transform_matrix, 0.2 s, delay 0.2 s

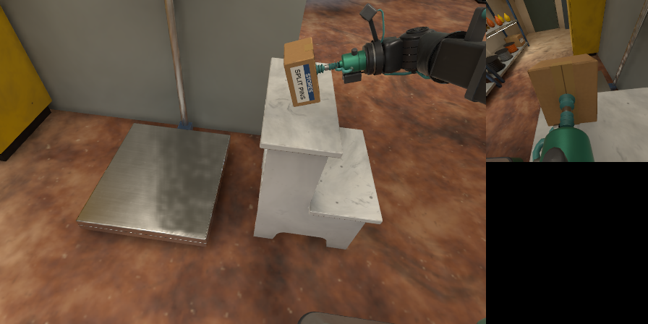R 638 289 635, -2 94 -33, 100 5 8, 0. Camera 57 390 957, 66 5 -75, 13 -99 5
matrix: -0.095 0.995 -0.019 0.638 0.331 0.050 0.942 0.289 0.939 0.083 -0.334 0.635; gripper: 0.000

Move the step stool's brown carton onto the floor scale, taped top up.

matrix: -0.093 0.996 -0.011 0.655 0.572 0.063 0.818 0.387 0.815 0.070 -0.575 0.640
